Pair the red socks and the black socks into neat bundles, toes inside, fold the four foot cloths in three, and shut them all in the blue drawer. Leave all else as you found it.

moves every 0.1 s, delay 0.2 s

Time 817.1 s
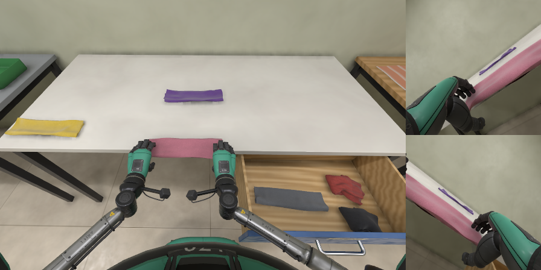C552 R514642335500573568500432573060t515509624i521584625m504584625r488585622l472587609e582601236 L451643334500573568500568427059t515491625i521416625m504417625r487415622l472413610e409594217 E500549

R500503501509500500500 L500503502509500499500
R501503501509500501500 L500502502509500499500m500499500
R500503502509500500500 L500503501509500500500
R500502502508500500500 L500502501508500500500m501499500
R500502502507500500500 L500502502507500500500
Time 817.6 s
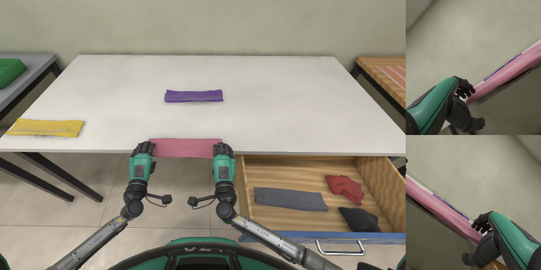C552 R514643336500560580500420560060t515509624i521584625m504585625r488585622l472587609e580601237 L451644335500560580500580440060t515491625i521416625m503416625r487415622l472413610e409595221 E500549

R500502501506500500500 L500502502506500500500
R500501501506500500500 L501501502506500500500
R500501501505500500500 L501501501505500500500
R500501500503500500500 L500500501503500500500
hold
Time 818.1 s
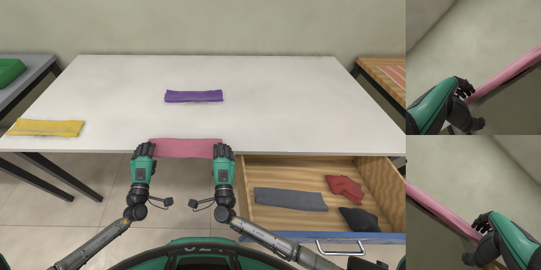C552 R514643337499551586500414551060t515509624i521584625m504585625r488585622l472587609e577602240 L451645336500551586500586449060t515491625i521416625m504416625r487415622l472413610e410596225 E500549

L500500500
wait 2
R500496502t500502500i500498500m500498500r500499500l500499500 L500496502i500502500m500501500r500502500
R500493504t500505500i500495500m500495500r500495500l500496500 L500493503t500496500i500505500m500505500r500505500l500504500
R500493505i500495500m500495500 L500492504r500505500
R500495505t500505500i500495500m500495500r500495500l500496500 L500494504i500505500m500505500r500505500
